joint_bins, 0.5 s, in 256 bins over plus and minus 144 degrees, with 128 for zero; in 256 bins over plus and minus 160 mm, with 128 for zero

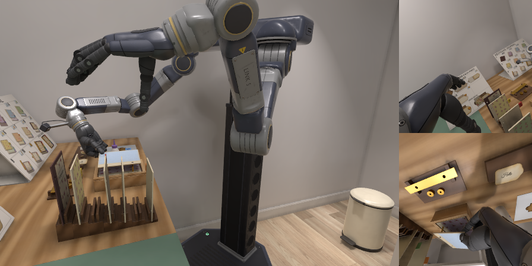R joints 47 52 -59 57 85 -107 93, 482 -205 91, -18 97 -17, -21 -21 -96, 0, tips 15 40 124, 17 52 125, 7 45 63, -10 43 56, -22 42 51. L joints 19 56 -2 83 57 -94 -23, 599 177 338, 20 -45 -87, -73 52 -44, 96, tips 15 12 123, 21 -106 124, 4 -106 125, -13 -107 122, -28 -104 102. Torso joints 594. Base. Camera 781 568 371, -69 -67 -25, -70 71 2

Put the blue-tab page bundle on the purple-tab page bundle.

127 128 128 126 127 128 128 0 128 128 128 128 128 128 128 128 128 128 128 128 128 128 128 128 128 128 128 128 128 128 255 128 128 128 128 128 128 128 128 128 128 128 128 128 128 128 128 128 128 128
